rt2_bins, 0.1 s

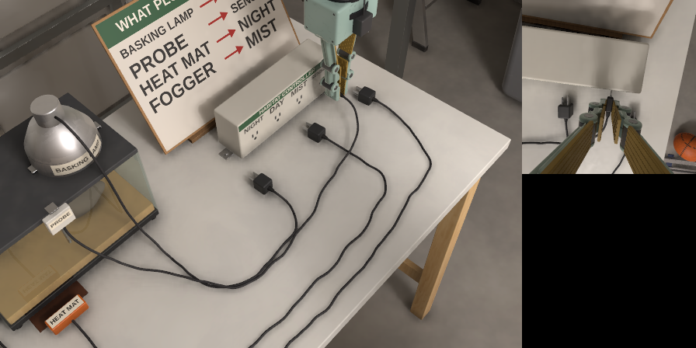R 857 -267 58, 0 0 -100, 0 -100 0, 12. Camera 299 456 943, 46 -41 -79, -71 -70 -6

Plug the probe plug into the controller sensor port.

0 130 128 128 128 128 128 255
